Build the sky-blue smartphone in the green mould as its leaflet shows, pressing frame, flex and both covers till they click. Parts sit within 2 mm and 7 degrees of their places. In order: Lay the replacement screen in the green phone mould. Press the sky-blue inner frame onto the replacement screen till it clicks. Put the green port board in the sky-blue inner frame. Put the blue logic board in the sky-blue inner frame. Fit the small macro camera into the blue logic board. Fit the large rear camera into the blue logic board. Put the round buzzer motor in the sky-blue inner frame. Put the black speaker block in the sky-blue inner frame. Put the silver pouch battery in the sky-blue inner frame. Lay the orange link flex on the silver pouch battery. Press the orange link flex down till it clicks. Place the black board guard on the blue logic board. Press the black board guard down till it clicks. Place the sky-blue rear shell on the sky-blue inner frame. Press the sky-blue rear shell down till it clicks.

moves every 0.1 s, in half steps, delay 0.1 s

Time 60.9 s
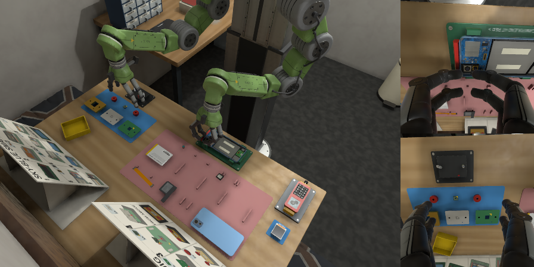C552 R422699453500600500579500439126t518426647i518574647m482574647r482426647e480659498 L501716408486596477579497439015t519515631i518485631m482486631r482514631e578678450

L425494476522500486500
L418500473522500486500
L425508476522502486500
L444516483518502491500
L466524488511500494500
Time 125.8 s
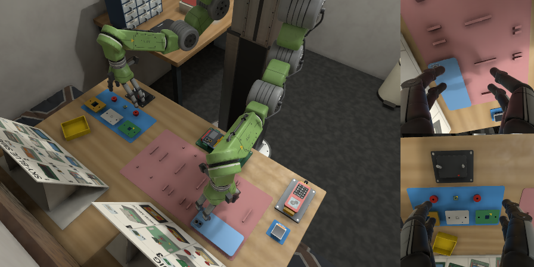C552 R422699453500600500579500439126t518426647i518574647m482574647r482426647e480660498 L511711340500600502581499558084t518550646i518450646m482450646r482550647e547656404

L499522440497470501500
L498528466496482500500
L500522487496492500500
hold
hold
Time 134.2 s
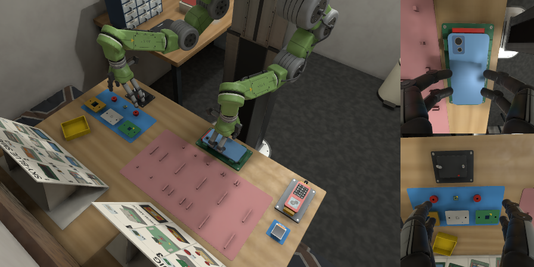C552 R422699453500600500579500439126t518426647i518574647m482574647r482426647e480659498 L520713404500600503563498578051t518534634i518467632m482467632r482533632e577662453

L501512503497498501500t500499499i500499500m500500499r500500501
L502520505494496499500t500500498i500498501m500498501r500502501
L502520505i500496501
L503518504m500498501
L502514501
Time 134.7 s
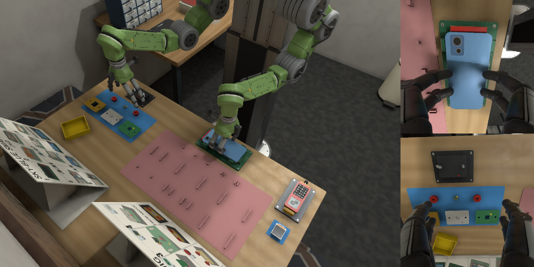C552 R422699453500600500579500439126t518426647i518574647m482574647r482426647e480659498 L520717405500600500561500579049t518533632i518468632m482468632r482532632e579663454

L502510501
L502508501
L502510501m500499500
hold
hold
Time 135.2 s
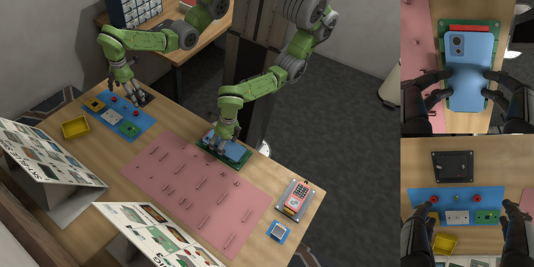C552 R422699453500600500579500439126t518426647i518574647m482574647r482426647e480659498 L520719404500600500561500579049t518533632i518468631m482468631r482533632e579664454

L502500501i500499501m500498501
L502490501
L502484501i500498501
L502482501i500499500
L501488503i500500499m500501500
Li500501500
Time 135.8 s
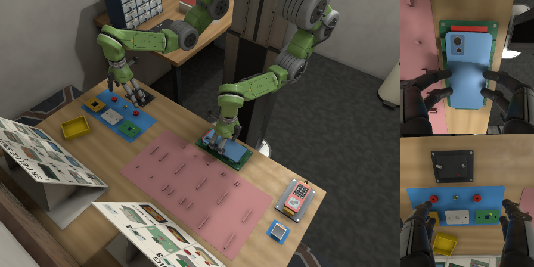C552 R422699453500600500579500439126t518426647i518574647m482574647r482426647e480659498 L520716404500600500561500579051t518533632i518466632m482466632r482533632e579663454

hold
hold
L501464487t500502503i500497504m500497504r500503504
L502428472t500506508i500491511m500491511r500509511
L502408453t500512513i500488513m500488513r500512513
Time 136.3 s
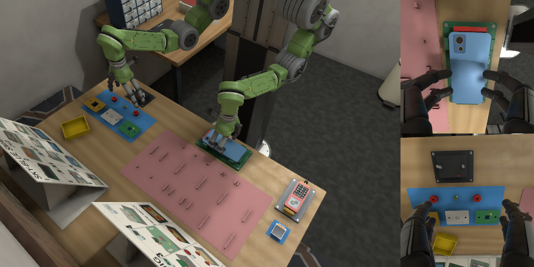C552 R422699453500600500579500439126t518426647i518574647m482574647r482426647e480659498 L520714404500600500561500579051t518533633i518466633m482466633r482534633e578662453

L504410440t500515511i500490509m500490509r500510509e458472463
L502424430i500491505m500491505r500509505e453480454
L502444424m500495502r500505502
L503464413i500497501
L503478409
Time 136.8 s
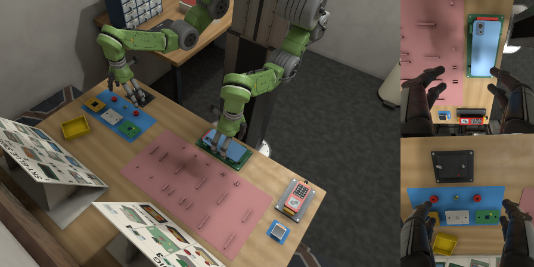C552 R422699453500600500579500439126t518426647i518574647m482574647r482426647e480659498 L521694388500600501561500579084t518550647i518450647m482450647r482550646e568655444

L503488418
L504494435
L502496463
L501498487
hold
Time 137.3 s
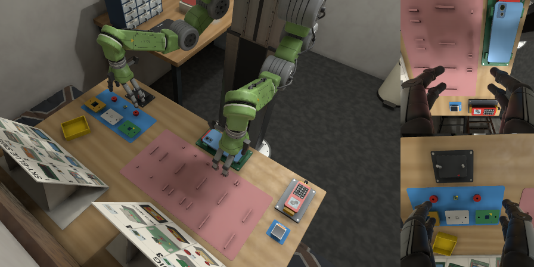C552 R422699453500600500579500439126t518426647i518574647m482574647r482426647e480659498 L521690369500600501561499579085t518550647i518449647m482450647r482550647e560652431

hold
hold
hold
hold
hold
hold
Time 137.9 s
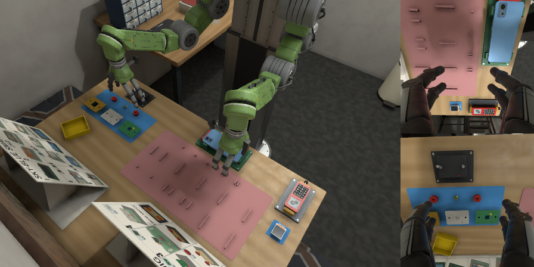C552 R422699453500600500579500439126t518426647i518574647m482574647r482426647e480659498 L521690370500600500561500579085t518550647i518449647m482450647r482550647e560652431

hold
hold
hold
hold
hold
